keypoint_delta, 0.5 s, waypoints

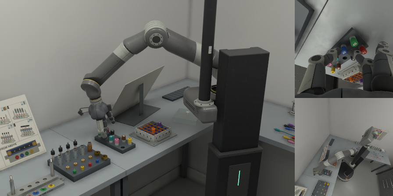R -207 920 1818, 20 98 5, 4 -6 100, 15, tips 0 -20 175, 30 107 171, 0 18 177, -30 110 169. Camera 976, 0 37 93, 100 -1 0

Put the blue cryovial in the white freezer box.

R503460502500499512499501484t500507497i500501500m500489496r500493504
